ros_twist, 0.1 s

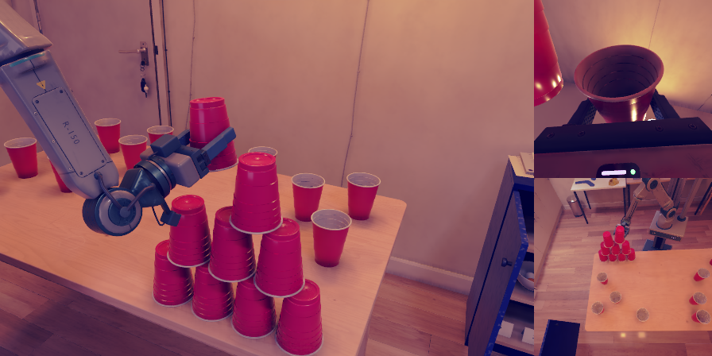R 546 -275 370, 94 15 32, -12 99 -12, 73. Base. Camera 133 -866 620, 62 66 -43, 74 -67 3

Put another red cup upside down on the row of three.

twist: {linear: {x: -0.046, y: -0.020, z: -0.107}, angular: {x: 0.20, y: 0.00, z: 0.05}}
gripper: {position: 0.072}
cmd_vel: {linear: {x: 0.000, y: 0.000}, angular: {z: 0.00}}
